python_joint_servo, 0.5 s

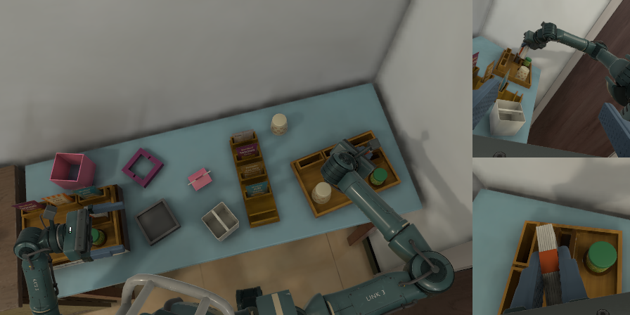R joints 92 87 -100 110 -137 81 90, 437 -567 136, 33 -62 -71, -87 -49 1, 16. L joints 22 30 0 123 -65 79 -19, 356 103 288, -3 -100 -7, -95 1 32, 110. Torso joints 399. Base. Camera 89 -195 1236, 36 -1 -93, -23 -97 -7
right.servo_j([1.611, 1.518, -1.745, 1.919, -2.397, 1.417, 1.576])
right.gripper.move(0.016)
left.servo_j([0.388, 0.523, 0.005, 2.154, -1.137, 1.372, -0.335])
left.gripper.move(0.110)
torso.move(0.399)
base.move(0.000, 0.000, 0.000)

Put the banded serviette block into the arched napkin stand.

right.servo_j([1.579, 1.367, -1.726, 1.662, -2.353, 1.574, 1.760])
right.gripper.move(0.014)
